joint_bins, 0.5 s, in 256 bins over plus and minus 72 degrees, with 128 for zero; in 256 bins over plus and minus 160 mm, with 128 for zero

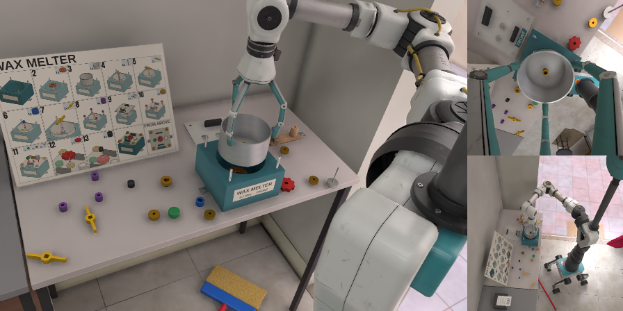R joints 97 66 -87 111 -87 95 67, 455 -272 180, 0 0 -100, -93 37 0, 118, tips 0 -64 199, 58 33 200, -57 34 200. Torso joints 319. Base. Camera 0 390 753, 45 -63 -64, -74 -66 13

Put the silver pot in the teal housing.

127 128 128 128 127 127 128 151 128 128 128 128 129 128 127 128 128 128 128 128 128
